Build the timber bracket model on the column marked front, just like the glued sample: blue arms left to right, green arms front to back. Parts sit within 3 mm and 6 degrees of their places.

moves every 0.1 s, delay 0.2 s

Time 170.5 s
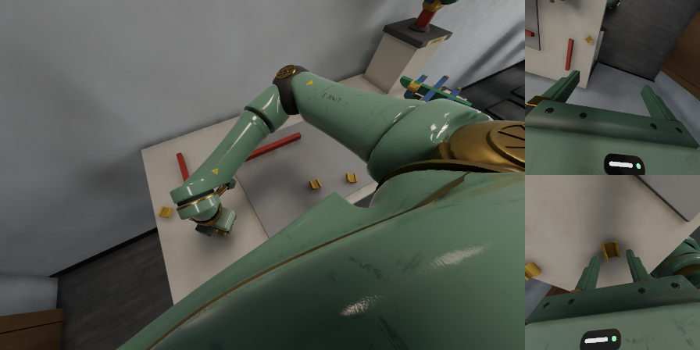C557 R466629287500600500595500469048e514552337 L389533286501600499418500443110e383490214 E466559

R500513500
R500506500
hold
hold
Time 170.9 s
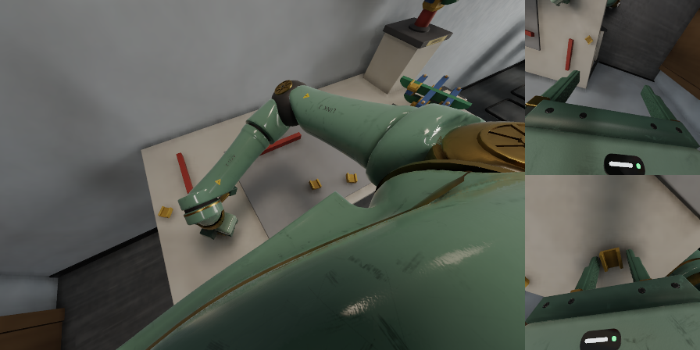C557 R465638287500600500595500469048e514557335 L389533286501600499418500443110e383490214 E466559

R501499500500499500460
R500499500500499500460
R500500500500500500460
hold
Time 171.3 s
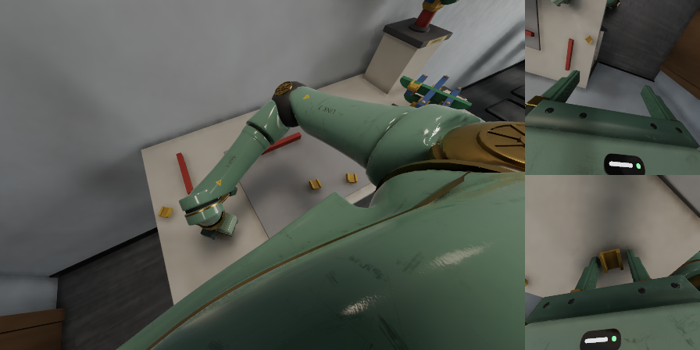C557 R465638287500600500595500469048e514558335 L389533286501600499418500443110e383490214 E466559

hold
hold
R501499499500500500469
hold
R500498500
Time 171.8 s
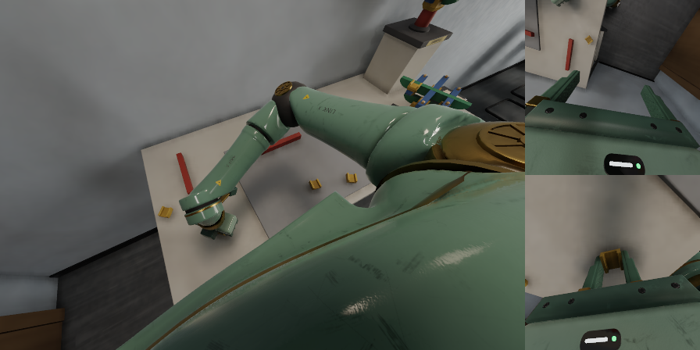C557 R465639287500600500595500469031e514558335 L389533286501600499418500443110e383490214 E466559

R500493500
R500485500
R500475500
R500468499
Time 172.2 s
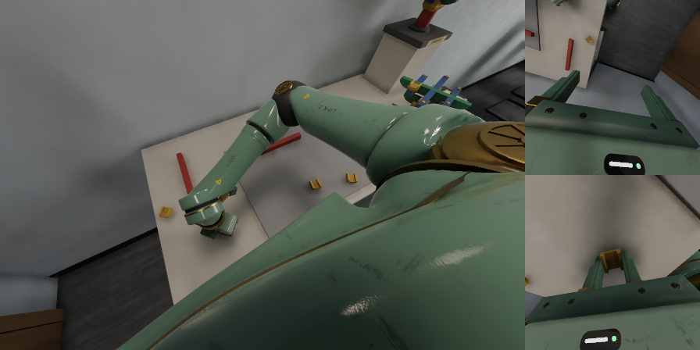C557 R465637287500600500595500469031e514557336 L389533286501600499418500443110e383490214 E466559

R500473499
R500482500
R500491499
hold
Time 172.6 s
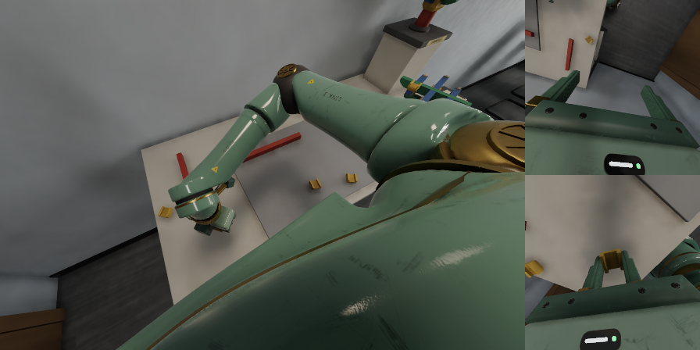C557 R465626287500600500595500469031e514550338 L389533286501600499418500443110e383490214 E466559

hold
R501500500
R502499501
R506495505500501500500
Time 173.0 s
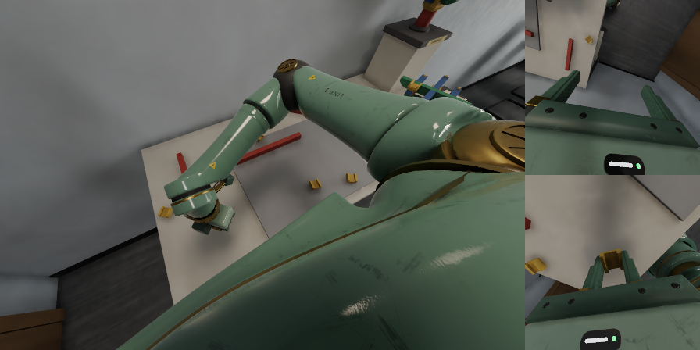C557 R465623287500600500595500469031e514549338 L389533286501600499418500443110e383490214 E466559

R512488510
R522480517500502500500
R530473523500503500500e536476517
R534470526500504499500e542474516
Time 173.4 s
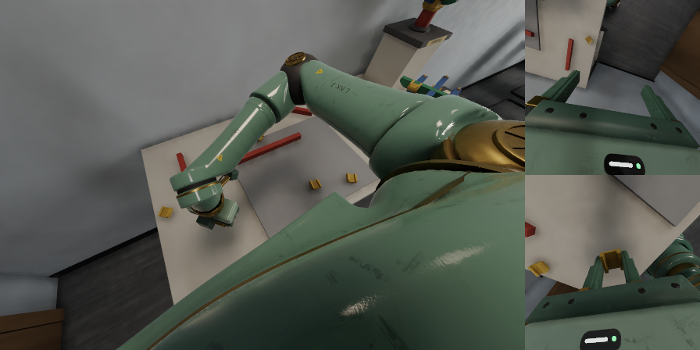C557 R469620290500600500595500468031e517547340 L389533286501600499418501443110e383490214 E466559

R535469527500504499500e547474513
R534469528500504499500e550475509
R534469528500504499500e553474505
R535470527500504499500
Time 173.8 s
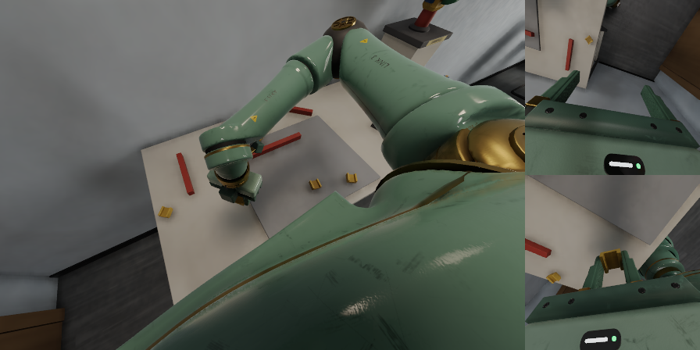C557 R484607302499600500593501463031e536536347 L389533286501600499418501443110e383490214 E466559

R535470527500503499500
R536472528500503499500
R537475528500504500500
R539478528500504500500
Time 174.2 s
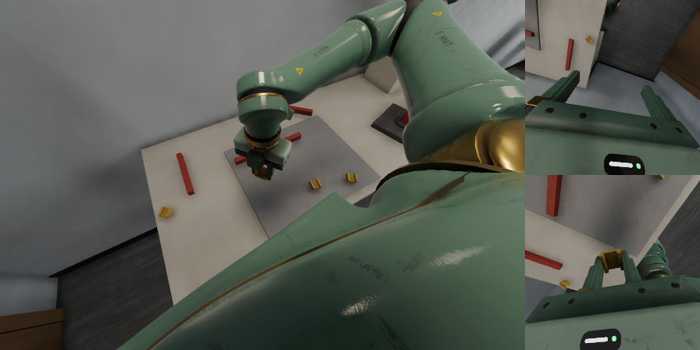C557 R499593315500600500591500458031e560526347 L389533286501600499418501443110e383490214 E466559

R541481529500504499500
R542486529500504499500
R543490529500504499500
R545495529500504499500
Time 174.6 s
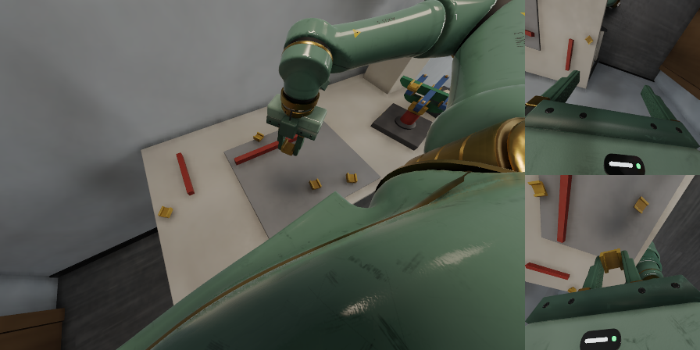C557 R516584328499600500588501452031e586524338 L389533286501600499418501443110e383490214 E466559

R546498529500504499500
R546499528500504499500
R546500528500503499500
R547501527500503499500
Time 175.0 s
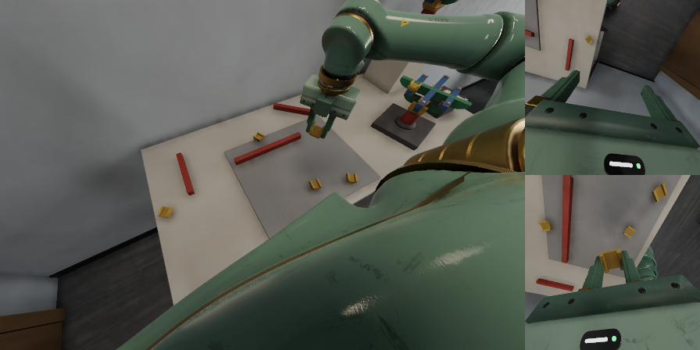C557 R536582341499600499585500447031e605529324 L389533286501600499418501443110e383490214 E466559

R548500526501504499500
R548500525501504499500e513511477
R548500525500504499500e510511481
R549500524500504499500
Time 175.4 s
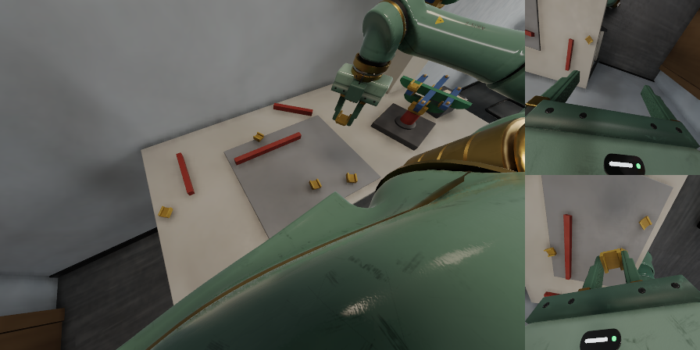C557 R556582353499600500582500443031e615534311 L389533286501600499418501443110e383489214 E466559

R550500523500504499500
R551501523500504499500
R550500522501504499500
R551500521501504499500e501501497
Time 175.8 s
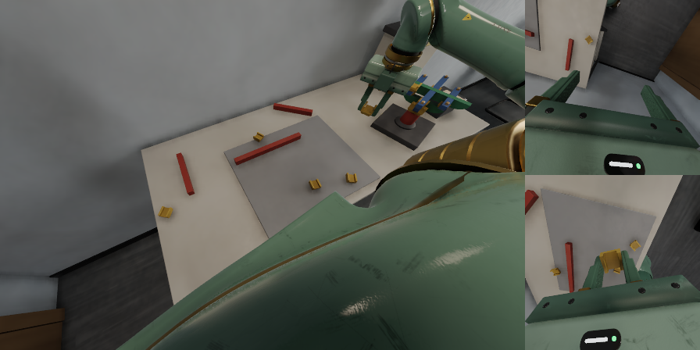C557 R578582363499600499579500438031e618537304 L389534286501600499418500443110e383490214 E466559

R552500520500504499500e500500500
R552500520500504499500e498498504
R552500519501504499500
R552500518501503498500
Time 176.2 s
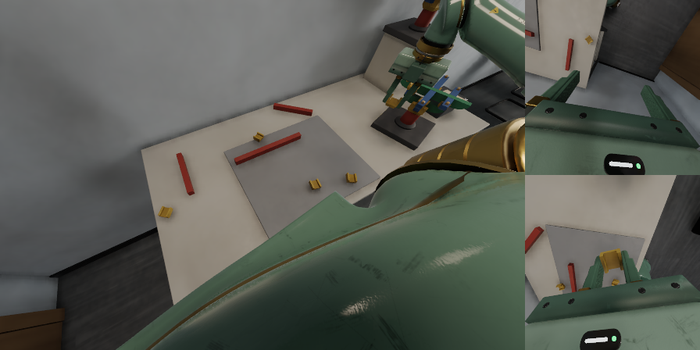C557 R600582372499600499575500433031e619537302 L389533286501600499418501443110e383490214 E466559

R552501518501503498500
R549503517500504499500
R544505515500503499500
R531507511501502498500
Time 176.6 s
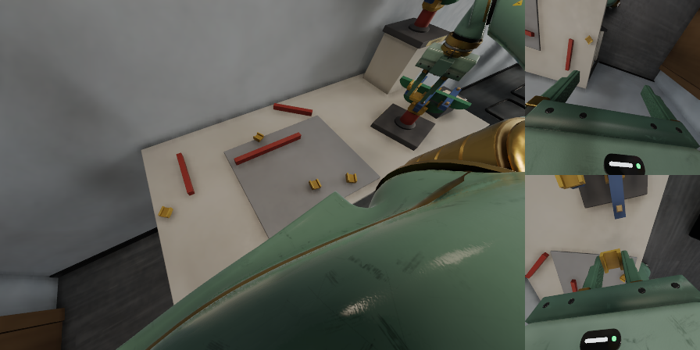C557 R622583380499600499571500430031e617535307 L389534286501600499418500443110e383490214 E466559

R518507506
R508504503
hold
R500500500
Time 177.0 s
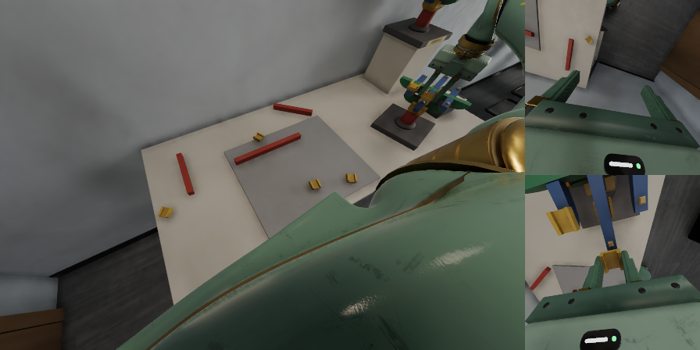C557 R634586384500600500569499428031e613532314 L389534286501600499418500443110e383490214 E466559

hold
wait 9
R502502502500501500500
R505504504501501499500
R506505504
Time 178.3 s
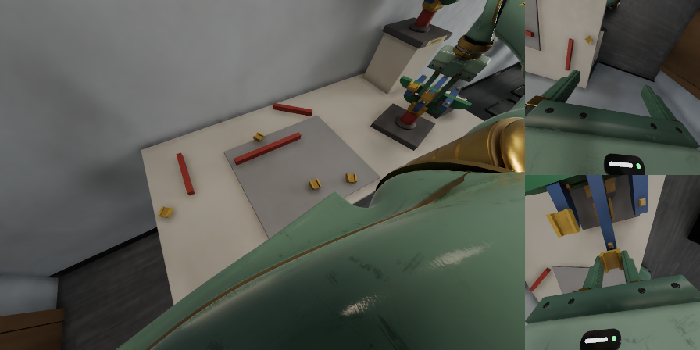C557 R634586384501600500569499428031e612532315 L389534286501600499418500443110e383490214 E466559

R505505503
R502505502501500500500
R500505500
R500505499
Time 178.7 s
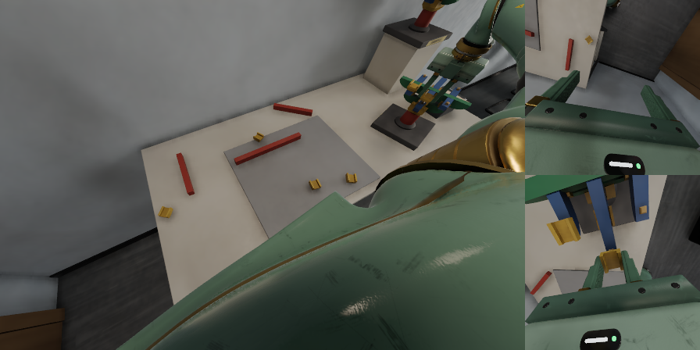C557 R636589386502600501569499427031e611532317 L389534286501600499418500443110e383490214 E466559

R500504499
R501504500
R501504500
R501503500
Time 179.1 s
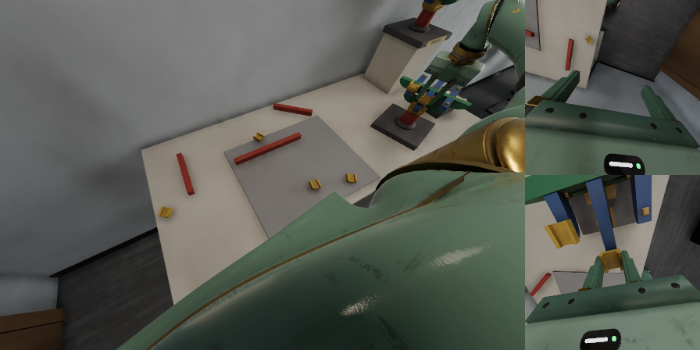C557 R636591386502600501569500427031e611532317 L389534286501600499418500443110e383490214 E466559

hold
hold
hold
hold
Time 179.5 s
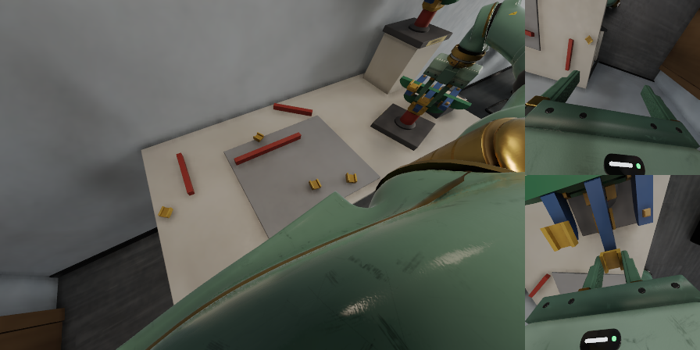C557 R636592387502600501568500427031e610533317 L389534286501600499418500443110e383490214 E466559

R500499500500500500514
R500499500500500500513
hold
hold
R500496499
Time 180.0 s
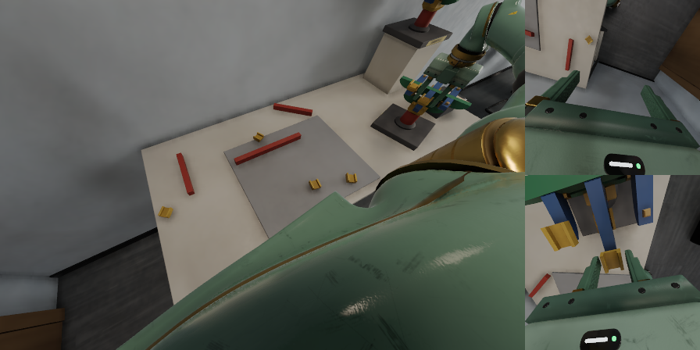C557 R636592387502600501568500427044e610532317 L389534286501600499418500443110e383490214 E466559

R500489499
R500483500
R500478500
R492480497500499500500
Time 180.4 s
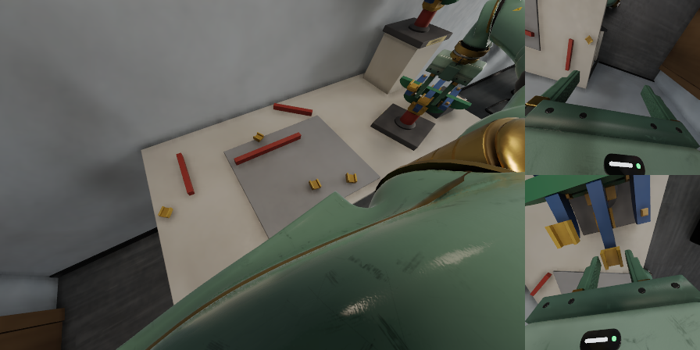C557 R636589386502600501568500427044e611532317 L389534286501600499418500443110e383490214 E466559

R479488492500498500500
R467497486500497500504e514510477
R457504482499496500500e514513476 Le499502500
R450508480499496501500e511513478
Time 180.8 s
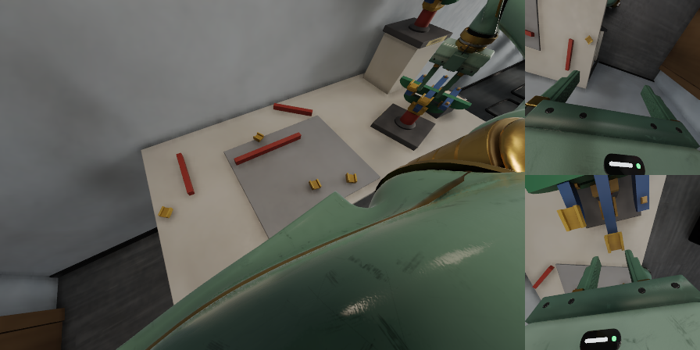C557 R630582384502600502570500429046e613532313 L389533286501600499418500443110e383490214 E466559

R448510480499495501500
R449511479499495501500
R448510479499496501500
R448511479499496501500
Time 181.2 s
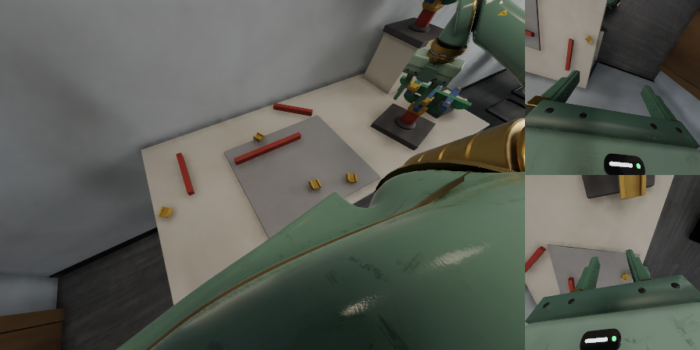C557 R609585376503600502575499433048e618537304 L389533286501600499418500443110e383490214 E466559

R449511479499496501500e500506498
R449510479499496502500e498506503
R449510480499496502500e497503506
R449510480500495501500e494500512
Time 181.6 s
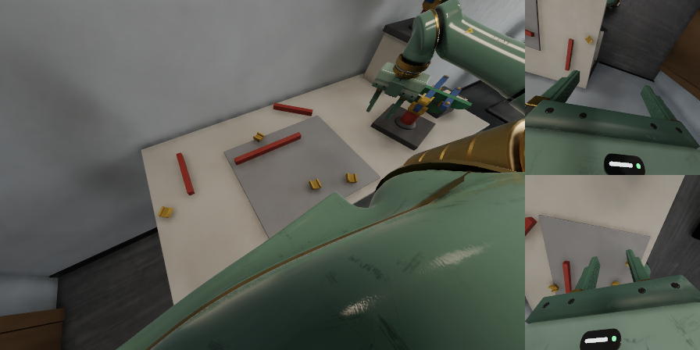C557 R587590367502600501578499438048e619539301 L389533286501600499418500443110e383490214 E466559

R449510480500495501500
R449510479499496501500
R449510479499496501500
R449510479499496501500
